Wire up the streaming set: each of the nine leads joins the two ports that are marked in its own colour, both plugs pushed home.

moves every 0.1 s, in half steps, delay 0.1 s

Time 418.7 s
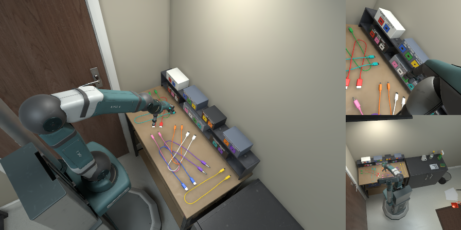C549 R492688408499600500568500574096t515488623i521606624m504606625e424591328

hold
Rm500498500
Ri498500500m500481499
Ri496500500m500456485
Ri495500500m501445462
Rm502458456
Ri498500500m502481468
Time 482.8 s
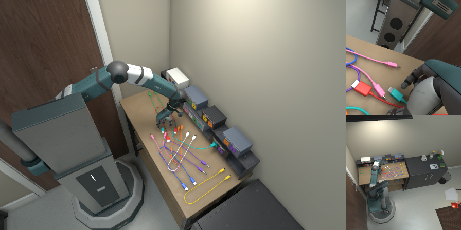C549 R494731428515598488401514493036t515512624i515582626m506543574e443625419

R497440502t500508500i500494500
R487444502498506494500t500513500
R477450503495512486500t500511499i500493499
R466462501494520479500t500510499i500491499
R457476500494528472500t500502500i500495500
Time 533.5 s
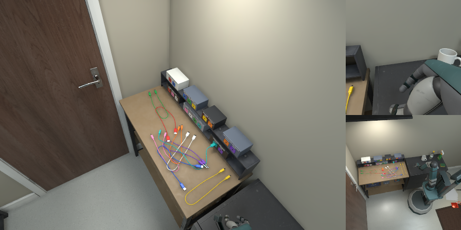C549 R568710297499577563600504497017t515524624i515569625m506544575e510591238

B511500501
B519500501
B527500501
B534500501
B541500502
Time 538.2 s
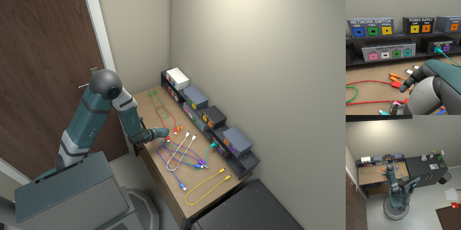C549 R489728415499575566600500501017t515524624i515569625m506544575e453604371

R486546521502494499500
R490540513
R495532506500498500500
R498524504
R498516501
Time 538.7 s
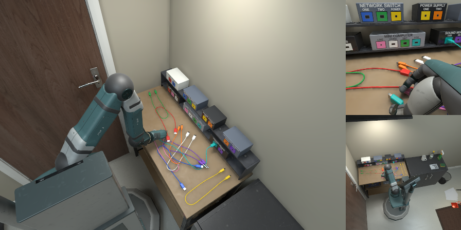C549 R487739420497575566600500505017t515524624i515569625m506544575e458614379

hold
R500502500
Rt500505500i500496500
hold
Rt500505500i500495500
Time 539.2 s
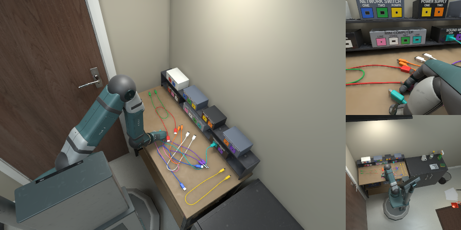C549 R487740420497575566600500505014t516526624i515567625m506544575e459614380

Rt499505500i500495500
Rt499504500i500495500
Rt499504500i500495500
Rt499505500i500495500
Rt500505500i501495500
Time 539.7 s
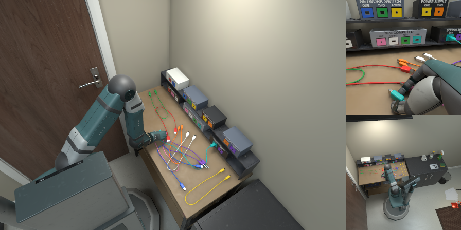C549 R487740420497575566600500505003t516533625i516559626m506544575e459614380

Rt500505500i501494500
Rt500503499i501496499
Rt500508497i501492497m500500498
Rt500512495i502489495m500500497
Rt500508497i501494497m500500497
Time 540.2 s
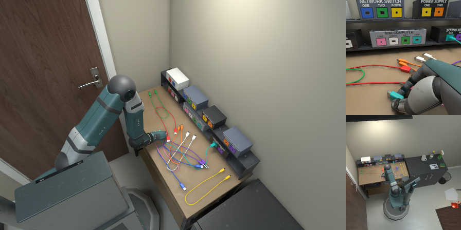C549 R487740420497575566600500505000t516535625i516557626m506544574e459614380

Rt500505498i501495498m500500497
Rm500500497
Rm500500497
Rt501505499m500500497
R500502500503502500500
R499506498517508500500t501504499i500496499m500500497
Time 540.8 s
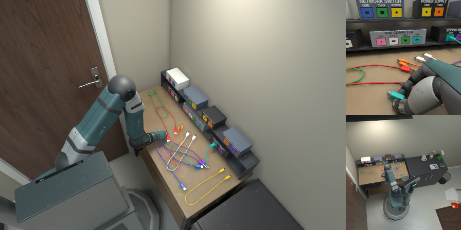C549 R487740420497575566600500505001t515535624i516557625m506544568e459615380

R498508497533516500500t500503499m500500499
R496510495538518501500
R498510497542516499500m500500501
R498508497542512496500
R498508497539510496500
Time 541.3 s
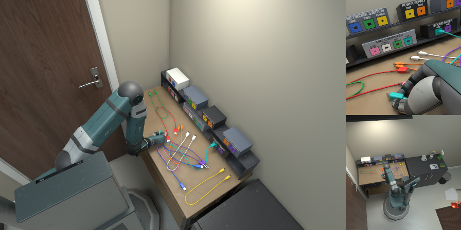C549 R486740419507551586600500492001t516535624i516557625m506544567e466632387

R498504497526506498500t500504499
R499502498i501495498
Rm500500499
hold
Rt500507498i501493498
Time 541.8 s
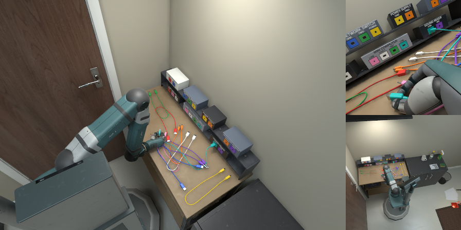C549 R486740419511538592599500488001t516535624i516557625m506544567e468638389

Rt501514496i502486495
Rt502523491i504478490m500500499
Rt502524490i504476489m500500498
Rm500500497
Ri504476489
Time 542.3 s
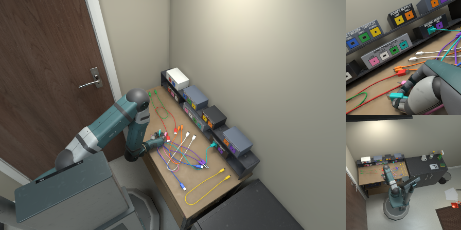C549 R486740419511538592599500488000t516537624i518556625m506544565e468638389

Rm500501498
Rt503523490
hold
R500494500498498497500
R500480503492496493500
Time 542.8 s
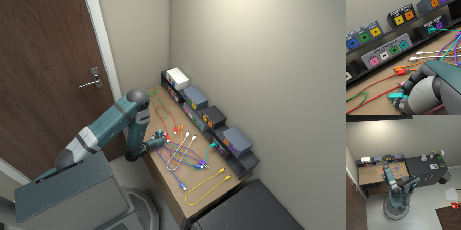C549 R486740419511538592599500488000t515537623i516557625m506545564e468638389

R499468506483492488500t503521492i504477490m500500499
R499468508474488482500t502514495i503484494
R498470511469486476500t501510497i502488496
R501472514464482472500
R499474516460480470500
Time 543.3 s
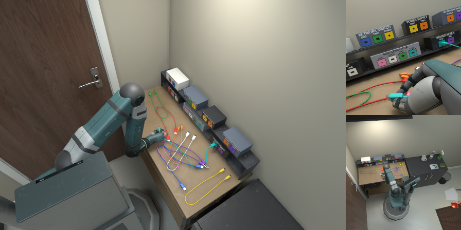C549 R486733421510555583598482500000t515536624i517557626m506545563e463624385

R496476515460478467500
R498480517459476466500
R498482517459474466500
R496484518460474467500
R496486518460474467500
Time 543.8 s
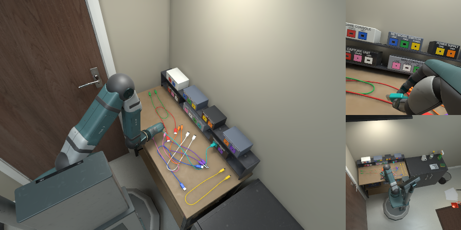C549 R486729424516579560585458533000t515536624i517556626m506545563e454612380

R496486518460472467500
R495486516462472466500
R495488516462470466500
R495490516463470468500
R495492516465470466500
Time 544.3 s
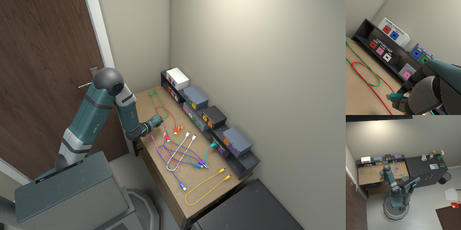C549 R486726428532589533553455572000t515536624i517556626m506545563e447604377

R495492516465470466500
R495494516465468466500
R495494516466468465500
R495494514466468465500
R494496512468468467500
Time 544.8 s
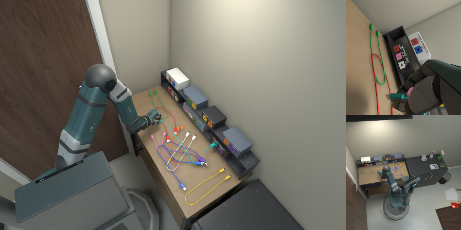C549 R485724431551584518519468593000t515536624i517556625m506545563e443601376

R495496514468468467500
R495496514469466466500
R494498512468466464500
R494498512468466464500
R496498511469466466500
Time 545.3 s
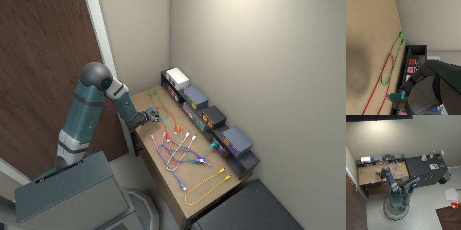C549 R485722434572568514483498598000t515536624i517556625m506545563e440600377

R496498511469466466500
R496500511471466464500
R497500510471464464500
R497500510471464464500
R497500510471464464500
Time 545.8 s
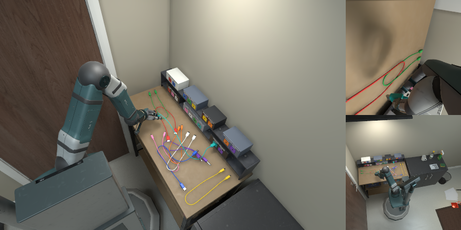C549 R485721438585546524458534584000t515536624i517556625m506545563e438601378

R499500508471464464500
R502500509471464464500
R502500509471464464500
R500500507474464465500
R500500507474464465500
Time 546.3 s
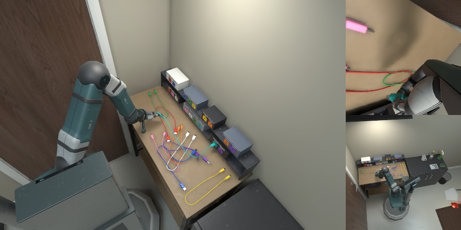C549 R484721441586525545452569553000t515536624i517556625m506545563e438602380

R502500509472464466500
R502500509472464466500
R500500507472464466500
R503500508475466466500
R505500506478470471500
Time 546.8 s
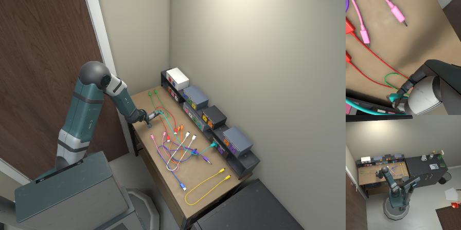C549 R484720444573514567466592518000t515536624i517556625m506545563e438602380

R504502505479474476500
R502504506482476479500
R502504503486482485500
hold
hold
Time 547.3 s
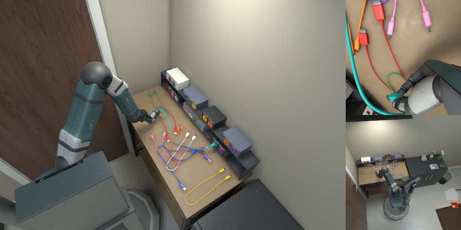C549 R484721446559513580483598497000t515536624i517556625m506545563e439603381

hold
B498500500
B492500500
B482500500
B472500500
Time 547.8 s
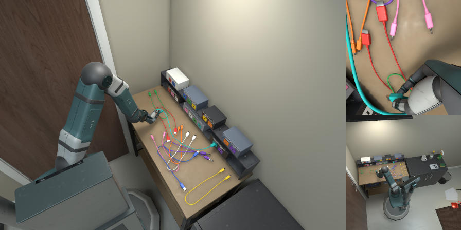C549 R486721443559513579483598497000t515536624i517556625m506545563e441603378

B463500499
B454500499
B447500499
B442500500
B438500499
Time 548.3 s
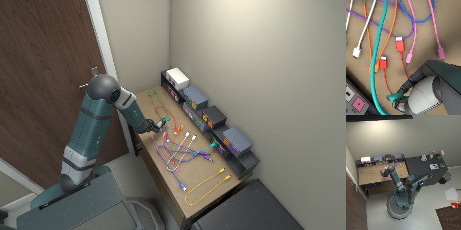C549 R500721421560513579483598498000t515536624i517556625m506545563e455603356

R498500501 B433500499
B432500499
B432500499
B434500499
B437500500
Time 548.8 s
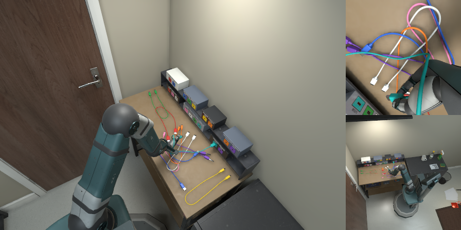C549 R517721393560513579483598498000t515536624i517556625m506545563e474603324

B441500500
B447500499
B454500499
B462500500
B471500500
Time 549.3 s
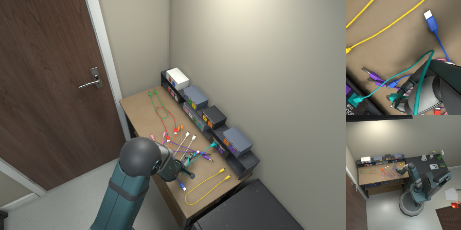C549 R533721367560513579483598498000t515536624i517556625m506545563e488603301

B481500500
B491500500
hold
hold
R500500500
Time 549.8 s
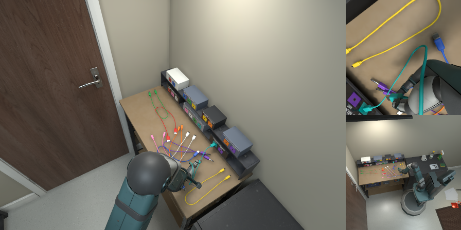C549 R536721362560513579483598498000t515536624i517556626m506545563e491603296

R500500500
R493502520502496499500
R485504549502492499500
R477506575503488498500
R475508592505486496500
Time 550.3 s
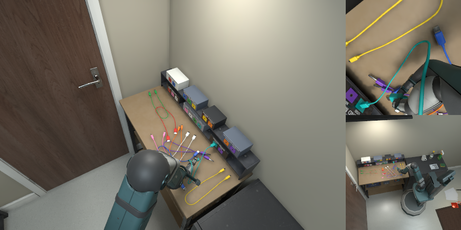C549 R534721369557511582483599498000t515536624i517556626m506545563e490606301

R475510602505486496500t502514496i502487495
R477512608506486498500t502516495i502484494
R484512611506488498500t502519493i503481492
R491514610506490498500t502521492i503479491
R501516600t503523491i504476489
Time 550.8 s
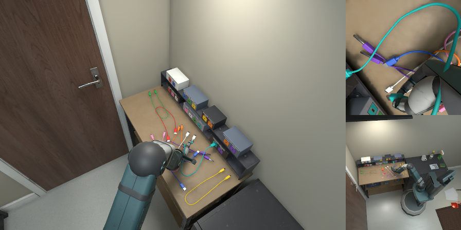C549 R528725401546505588486599502000t514537624i520556626m506545563e488617313

R512516589502496499500t504525490i501475488
R519514574503498498500
R525514559
R529512541502502499500
R528510527
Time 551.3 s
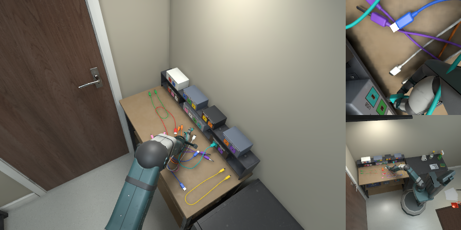C549 R534729419545502589487599504000t512537624i516556626m506545563e490630321

R517506515500502500500t505520492i504479490
Rt504513496i503486495
Rt504511497i502488496
R502498499
Ri501487495
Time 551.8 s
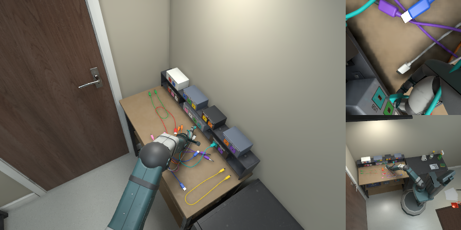C549 R536729421546503589487599504000t513537624i517557626m506545563e491632321

Rt502512496
hold
hold
hold
R502500499
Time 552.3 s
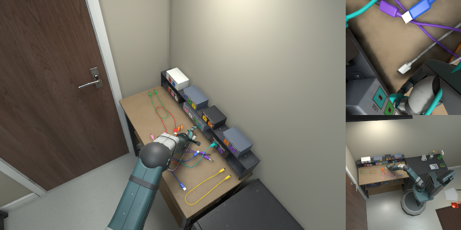C549 R536729421546502589487599504000t514536624i516557626m506545563e491632321

R504500499498500501500
R507498502
R508498504498500501500
R507500502496500501500
R507500502
R507498502498502501500
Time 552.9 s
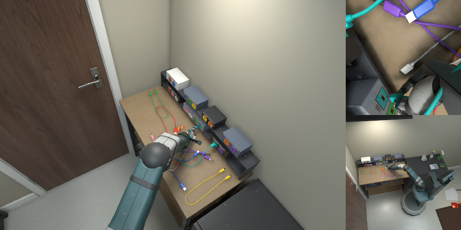C549 R538729422546505588487599501000t514536624i516557626m506545563e492633321

R508498504
R508500504
R507500502
R505500504
R505500504
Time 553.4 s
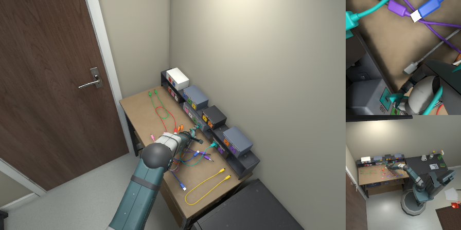C549 R540729422547506588486599501000t514536624i516557626m506545563e492634321

R507500502
R507500502t502513495i503485494
R508500504500500500500t502516494i503483493
Rt503518493i503480492
R505498504t505520492i503478490
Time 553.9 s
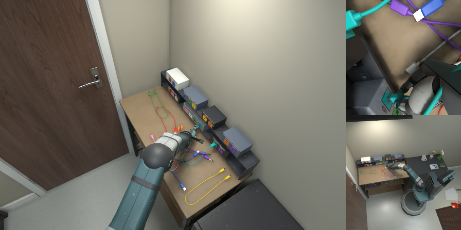C549 R541729423547506588487599501000t512537624i516557626m506545563e493634322

Rt506523491i505475489
Rt506524490i505474488
hold
Rt506525489i505472486
Rt507527488i506471485
